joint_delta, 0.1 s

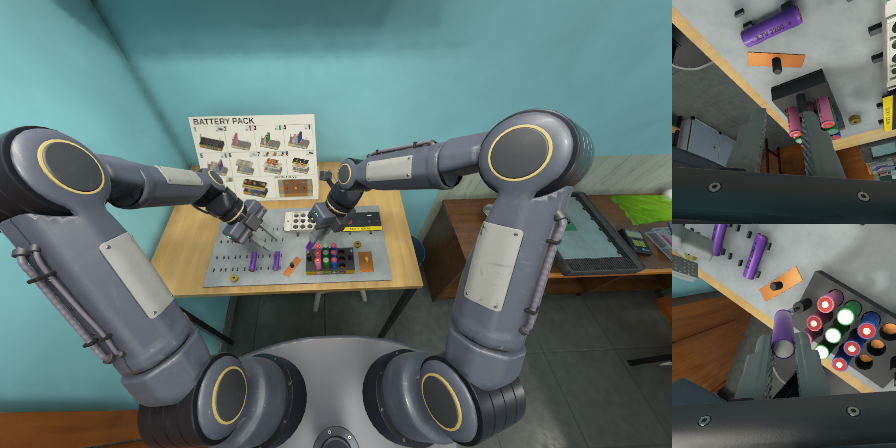R joints -13 41 12 100 1 44 -9, 424 39 160, -13 44 -89, 49 -75 -44, 17. L joints 3 33 -9 103 18 56 39, 429 172 134, -13 -52 -85, 87 -46 15, 28. Torso joints 538. Base. Camera 47 -1 742, 58 -2 -81, -3 -100 0

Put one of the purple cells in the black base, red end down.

R461488474495395556441483 L484514494498395471404500 B500500500
